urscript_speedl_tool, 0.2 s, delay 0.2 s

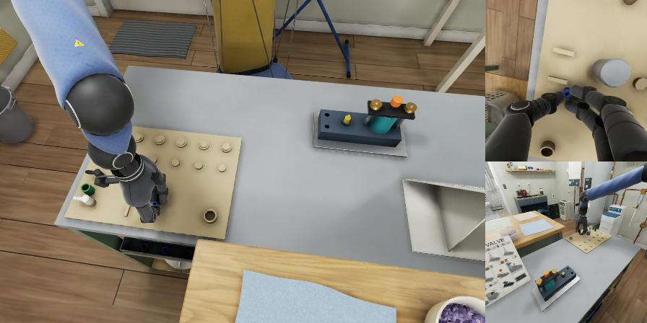R -232 672 254, 0 100 -1, -2 1 100, 3, tips 0 -14 176, 15 16 178, -15 8 177. Base. Camera 704, -2 88 48, 100 2 0

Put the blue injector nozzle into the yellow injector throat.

speedl(in_tool([-0.008, 0.004, -0.100, 0.00, 0.00, 0.00]), a=5)
rq_move(255)
set_thumb([0.000, 0.000, 0.000])
set_index([0.000, 0.000, 0.000])
set_middle([0.000, 0.000, 0.000])
set_base([0.000, 0.000, 0.00])
